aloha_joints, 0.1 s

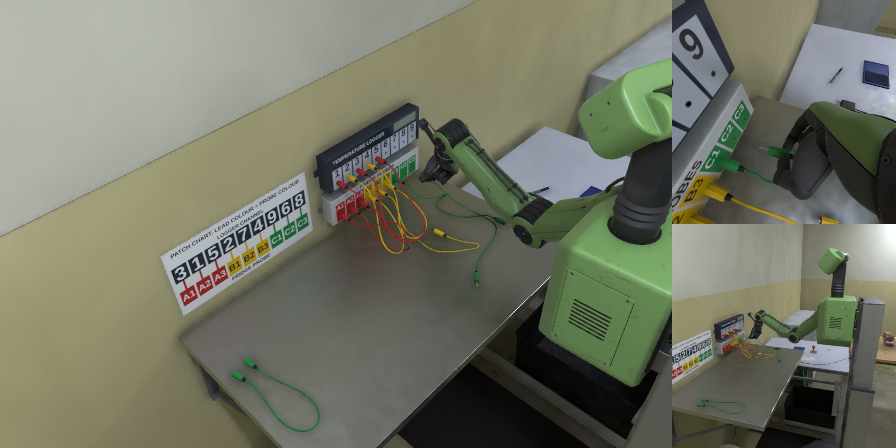R joints 41 16 78 -98 94, 663 -316 90, 42 36 -83, 0 -92 -40, 1, tips 17 35 106, 19 57 108, 7 46 62, -10 43 55. Torso joints 758. Base. Camera -117 686 1030, 58 -50 -65, -70 -71 -8
[0.714, 0.282, 1.363, -1.704, 1.649, 0.01, 0.017, 0.035, 0.106, 0.019, 0.057, 0.108, 0.007, 0.046, 0.062, -0.010, 0.043, 0.055, 0.758, 0.000, 0.000, 0.000]

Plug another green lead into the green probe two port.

[0.787, 0.266, 1.174, -1.619, 1.667, 0.00, 0.020, 0.058, 0.091, 0.023, 0.035, 0.091, 0.007, 0.046, 0.062, -0.010, 0.043, 0.056, 0.758, 0.000, 0.000, 0.000]
